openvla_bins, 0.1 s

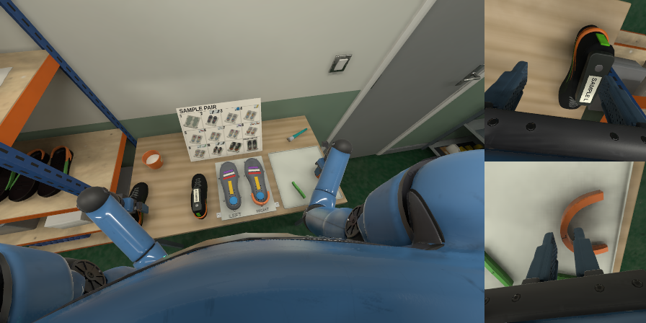R 407 54 894, 0 49 87, 96 -25 15, 25. L -450 206 700, -8 43 90, -98 13 -15, 94. Base. Head -10 60. Camera 852, 0 -50 -87

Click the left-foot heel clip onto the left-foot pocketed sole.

128 130 131 128 128 128 67 128 128 128 128 128 128 255 128 128 128 128 128
